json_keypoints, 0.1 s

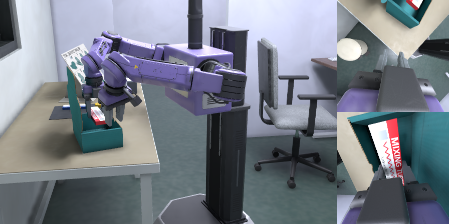R 487 -5 112, 1 0 -100, 100 1 1, 49. L 484 282 180, -1 -42 -91, -94 -30 15, 32. Base. Camera 758 1451 585, -35 -88 -31, -93 38 -2
{"right": {"points": [485.7, -4.6, 231.8, 452.3, -5.2, 111.5, 520.9, -4.8, 112.1]}, "left": {"points": [485.1, 332.1, 288.6, 459.4, 274.1, 183.4, 508.3, 289.7, 175.7]}, "base": [0.0, 0.0, 0.000]}

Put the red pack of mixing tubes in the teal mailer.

{"right": {"points": [487.4, -4.8, 215.6, 454.5, -5.1, 95.8, 519.2, -4.8, 95.5]}, "left": {"points": [485.1, 332.1, 288.4, 459.4, 274.2, 183.3, 508.3, 289.8, 175.6]}}
